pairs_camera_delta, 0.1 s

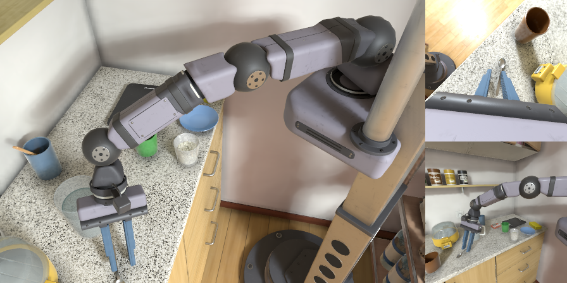R -195 259 763, 3 91 41, -92 18 -34, 28. Camera 764, 0 -69 -72

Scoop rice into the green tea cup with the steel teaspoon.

position x=-3 y=+3 z=+1 rotation rx=+0.0 ry=+0.5 rz=+1.2
